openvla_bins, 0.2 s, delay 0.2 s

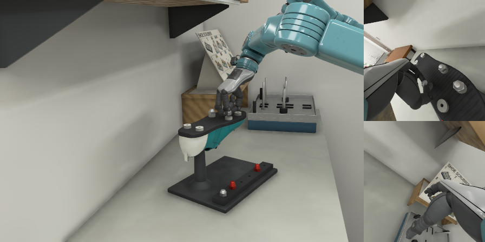R 340 -272 1297, 5 96 28, -88 -9 47, 96, tips 15 -12 123, 21 106 124, 4 106 125. L 139 -15 992, 4 96 28, 74 -22 64, 5, tips 18 -32 106, 18 -60 108, 7 -45 63. Base. Camera 470, -5 -96 -28

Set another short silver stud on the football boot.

128 128 128 128 128 128 255 128 128 128 128 128 128 128 128 128 128 129 128 128 128 128 0 127 128 128 128 128 128 128 128 128 128 128 128
